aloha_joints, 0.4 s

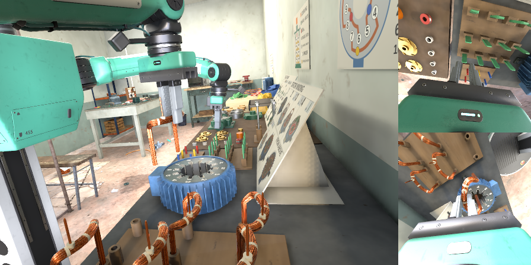R joints 97 35 -90 98 -81 93 -4, 586 -136 1051, -4 1 -100, -93 37 4, 13. L joints 99 52 -111 93 100 -81 38, 594 339 923, -14 0 -99, -1 -100 1, 21. Torso joints 634. Base. Camera 749 -570 1122, -25 94 -23, 97 22 -13
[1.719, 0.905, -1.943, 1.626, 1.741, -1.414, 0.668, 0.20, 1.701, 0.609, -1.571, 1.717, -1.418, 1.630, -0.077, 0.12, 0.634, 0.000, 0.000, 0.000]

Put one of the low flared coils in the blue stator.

[1.720, 0.905, -1.942, 1.627, 1.741, -1.415, 0.669, 0.19, 1.725, 0.427, -1.569, 1.522, -1.420, 1.632, 0.183, 0.00, 0.634, 0.000, 0.000, 0.000]
